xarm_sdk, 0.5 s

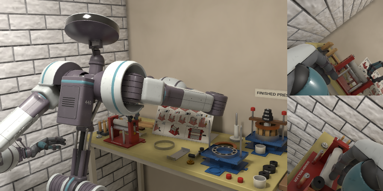R 501 88 180, 0 -1 -100, 18 98 -1, 32, tips 19 30 154, 33 83 155, 9 82 155. L 136 370 82, 46 -89 -4, -89 -46 -3, 60, tips 21 -18 153, 30 -98 155, 6 -98 155. Base. Camera -933 -864 675, 84 51 -20, 51 -86 -5
right.set_servo_cartesian([501.5, 87.5, 180.1, -179.6, 0.2, 169.7])
right.set_gripper_position(227)
right.move_thumb(19.3, 30.2, 153.7)
right.move_index(33.3, 82.5, 154.7)
right.move_middle(8.8, 82.1, 154.5)
left.set_servo_cartesian([136.2, 369.6, 82.3, -142.2, -86.8, -100.6])
left.set_gripper_position(427)
left.move_thumb(21.5, -17.9, 153.4)
left.move_index(29.7, -98.3, 154.8)
left.move_middle(5.9, -98.0, 154.5)
base.move(0.0, 0.0, 0.0)

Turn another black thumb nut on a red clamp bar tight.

right.set_servo_cartesian([535.5, 76.9, 180.3, -179.7, 0.2, 169.6])
right.set_gripper_position(203)
right.move_thumb(22.0, 33.8, 153.1)
right.move_index(33.4, 81.9, 154.2)
right.move_middle(8.8, 82.4, 154.6)
left.set_servo_cartesian([135.3, 369.5, 82.0, -142.2, -86.8, -100.5])
left.move_thumb(21.5, -18.2, 153.4)
left.move_index(29.7, -98.5, 154.8)
left.move_middle(5.9, -97.9, 154.5)
base.move(-0.4, 0.2, 0.0)
